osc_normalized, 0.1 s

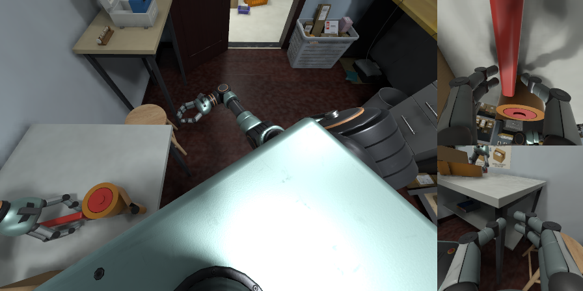R 547 -118 -21, 3 99 -14, 99 -1 15, 13, tips 0 -15 145, 12 14 146, -12 15 147. L 347 345 29, -23 -28 -93, 93 -33 -13, 38, tips 0 27 145, 12 -28 147, -12 -27 146. Base. Camera 104 -34 539, 37 -24 -90, -54 -84 0

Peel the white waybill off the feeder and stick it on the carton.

[0.000, 0.000, 0.000, 0.000, 0.000, 0.000, 0.79, 0.000, 0.000, 0.000, 0.000, 0.000, 0.000, 0.000, 0.000, 0.000, 0.000, 0.000, 0.000, 0.000, 0.000, 0.000, 0.36, 0.000, 0.000, 0.000, 0.000, 0.000, 0.000, 0.000, 0.000, 0.000, 0.000, 0.000, 0.000]
